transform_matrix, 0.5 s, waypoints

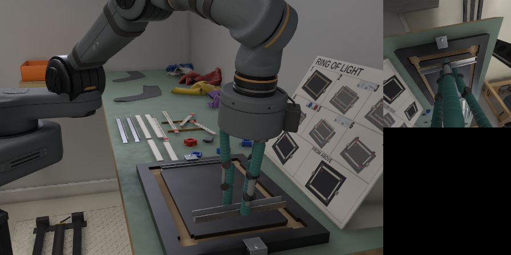R 115 -538 72, 9 11 -99, -98 20 -7, 27. Base. Camera -425 -749 381, 83 47 -30, 50 -87 0
matrix: -0.193 -0.977 0.091 0.115 -0.974 0.203 0.106 -0.538 -0.122 -0.068 -0.990 0.072; gripper: 0.027
base: 0.000 0.000 0.000

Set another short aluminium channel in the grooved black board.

matrix: -0.253 -0.963 0.096 0.107 -0.961 0.262 0.092 -0.553 -0.114 -0.069 -0.991 0.049; gripper: 0.019
